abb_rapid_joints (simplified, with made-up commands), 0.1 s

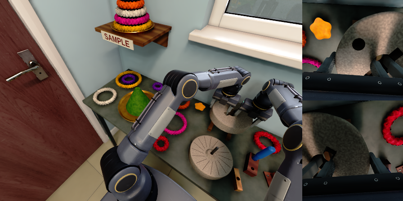R joints -25 56 -26 56 4 73 8, 618 -103 130, 0 4 -100, 0 -100 -4, 74. L joints -19 61 5 48 -22 79 27, 618 20 129, 0 -3 -100, -1 -100 3, 74. Torso joints 524. Base. Camera 40 49 688, 52 41 -74, 62 -79 0
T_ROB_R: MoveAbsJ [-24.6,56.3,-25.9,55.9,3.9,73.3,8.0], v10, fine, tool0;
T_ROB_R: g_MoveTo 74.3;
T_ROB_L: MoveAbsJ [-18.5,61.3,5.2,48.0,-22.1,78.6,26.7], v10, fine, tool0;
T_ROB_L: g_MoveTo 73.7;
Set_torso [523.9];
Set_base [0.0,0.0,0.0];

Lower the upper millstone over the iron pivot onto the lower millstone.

T_ROB_R: MoveAbsJ [-26.2,50.1,-25.5,59.3,4.3,75.6,7.9], v300, fine, tool0;
T_ROB_R: g_MoveTo 65.0;
T_ROB_L: MoveAbsJ [-18.1,55.4,8.7,51.9,-22.0,80.3,28.2], v300, fine, tool0;
T_ROB_L: g_MoveTo 65.1;
Set_base [0.0,-0.1,0.0];
